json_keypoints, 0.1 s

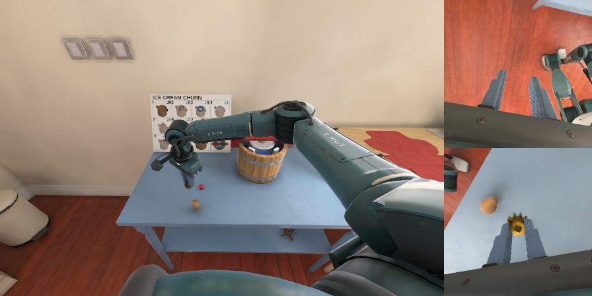R 499 -67 106, 0 0 -100, 88 48 0, 20. L 387 331 330, 0 0 -100, -44 -90 0, 34. Base. Head -23 39. Camera 108 -34 562, 72 -30 -63, -39 -92 0
{"right": {"points": [499.6, -66.8, 225.8, 481.7, -76.5, 105.9, 516.5, -57.6, 105.7]}, "left": {"points": [387.3, 330.5, 450.5, 375.3, 306.4, 330.5, 398.9, 355.0, 330.5]}, "base": [0.0, 0.0, 0.000], "head": [-0.401, 0.680]}

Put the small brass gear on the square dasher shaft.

{"right": {"points": [499.5, -66.7, 226.0, 486.0, -74.1, 106.1, 512.1, -59.9, 106.0]}, "left": {"points": [387.0, 330.4, 450.7, 375.0, 306.3, 330.7, 398.7, 354.8, 330.8]}, "base": [-12.7, -28.0, 0.002], "head": [-0.400, 0.680]}
